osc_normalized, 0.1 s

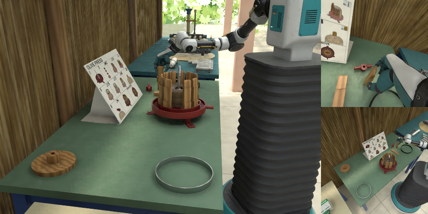R 462 -510 124, 19 18 -97, 69 -72 1, 31, tips 15 15 124, 15 79 125, 6 44 73, -10 42 62, -22 41 56. Base. Camera 909 1167 560, -24 -90 -36, -97 26 0

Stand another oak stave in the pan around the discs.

[0.009, 0.008, 0.015, -0.014, 0.023, 0.062, 0.34, 0.000, 0.000, 0.000, 0.000, 0.000, 0.000, 0.000, 0.000, 0.000, 0.000, 0.000, 0.008, 0.000, 0.000, 0.000, 0.000, 0.000, 0.000]
